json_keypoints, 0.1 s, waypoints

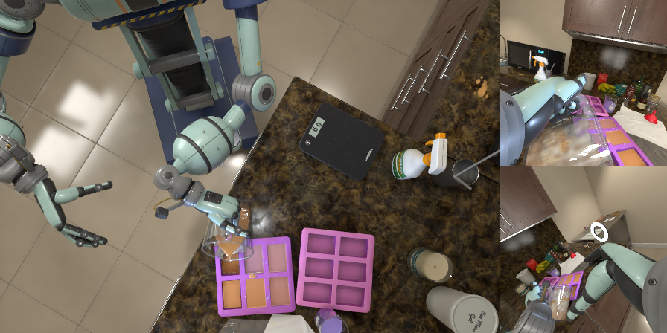R 547 -198 1198, 29 82 -49, 95 -31 4, 96, tips 15 -12 123, 21 106 124, 4 106 125, -13 107 122. L 681 48 1079, 79 8 -61, -13 -95 -29, 0, tips 54 -100 78, 22 -41 59, 5 -43 52, -12 -42 49. Camera 608 105 1921, -10 3 -99, 27 96 1
{"right": {"points": [512.5, -296.5, 1257.2, 492.2, -179.8, 1196.1, 602.3, -216.2, 1200.2], "thumb": [14.9, -12.0, 123.1], "index": [21.1, 105.6, 124.2], "middle": [3.9, 106.3, 125.3], "ring": [-12.6, 106.7, 121.6]}, "left": {"points": [585.6, 38.8, 1151.4, 679.4, 38.7, 1075.8, 681.9, 57.7, 1081.6], "thumb": [54.1, -100.2, 78.0], "index": [22.0, -40.7, 58.5], "middle": [5.2, -43.0, 52.3], "ring": [-12.3, -42.1, 48.6]}}

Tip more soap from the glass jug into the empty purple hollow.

{"right": {"points": [511.8, -295.9, 1257.8, 491.7, -179.2, 1196.7, 601.7, -215.6, 1201.0]}, "left": {"points": [585.1, 38.7, 1154.9, 678.8, 38.3, 1079.3, 681.4, 57.3, 1085.0], "thumb": [54.4, -99.3, 77.9], "index": [22.4, -42.0, 57.8], "middle": [4.9, -44.0, 52.5], "ring": [-12.4, -43.2, 47.0]}}
